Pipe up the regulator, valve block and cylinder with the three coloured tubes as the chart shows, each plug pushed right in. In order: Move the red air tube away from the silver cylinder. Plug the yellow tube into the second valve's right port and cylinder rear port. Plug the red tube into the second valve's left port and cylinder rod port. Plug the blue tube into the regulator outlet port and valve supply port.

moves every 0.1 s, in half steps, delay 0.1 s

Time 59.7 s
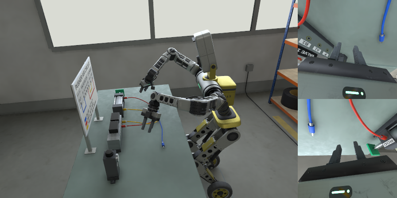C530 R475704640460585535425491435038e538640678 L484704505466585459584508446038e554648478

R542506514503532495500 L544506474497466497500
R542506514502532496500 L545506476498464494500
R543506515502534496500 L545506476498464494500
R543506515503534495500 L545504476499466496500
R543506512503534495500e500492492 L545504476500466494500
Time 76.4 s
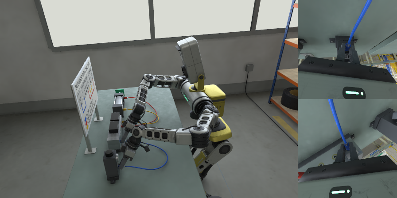C530 R447710490450578462506459409015e489655581 L450709441449582476506476403014e546657429

R501500501 L501500501
R496498501 L499500501
hold
R500498500 L500498500
R503496503 L503494500
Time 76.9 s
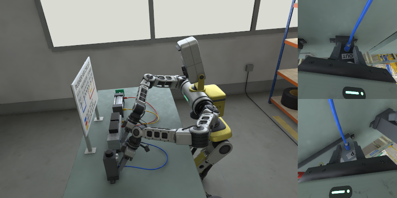C530 R447709490450578462506459409038e489655581 L450709441449582476506476403038e546657430

R505490506 L505488503e504488502
R518474514 L519472507
R534454520 L535454512
R551442521 L552444504
R561442521 L563440495
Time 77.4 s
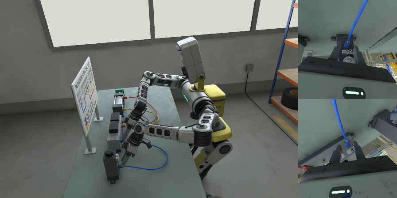C530 R451703493450577462506459409038e489650585 L454703442448582476506476403038e550654429

R574442517 L575442484
R580444515e523446514 L582446478
R572454511 L575456479
R555464507 L559466482
R537476505 L539478487
